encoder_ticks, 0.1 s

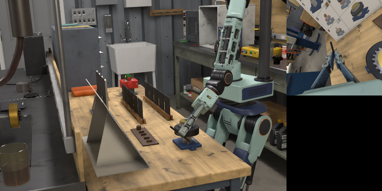R joints -61 40 -19 123 39 -32 38, 535 327 948, 80 17 -58, -22 -81 -54, 6. Torso joints 391. Base. Camera 1286 1398 1419, -47 -85 -24, -87 49 -5
1353,2500,1836,3442,2492,1681,2485,6,391,0,0,2048

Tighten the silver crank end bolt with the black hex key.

1316,2508,1870,3482,2609,1531,2605,0,391,0,0,2048
